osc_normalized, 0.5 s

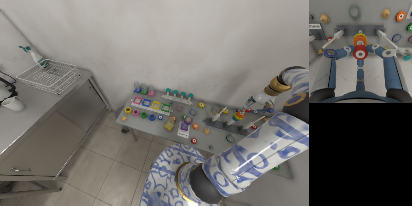R 520 -261 1064, 0 0 -100, 49 87 0, 33, tips 0 -24 147, 21 12 147, -22 13 146. Base. Camera 10 174 1592, 56 19 -80, 32 -95 0

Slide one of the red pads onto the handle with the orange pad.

[-0.004, -0.001, -0.046, 0.000, 0.000, 0.000, 0.74, 0.000, 0.000, 0.000, 0.000, 0.000, 0.000, 0.000, 0.000, 0.000, 0.000, 0.000, 0.000]
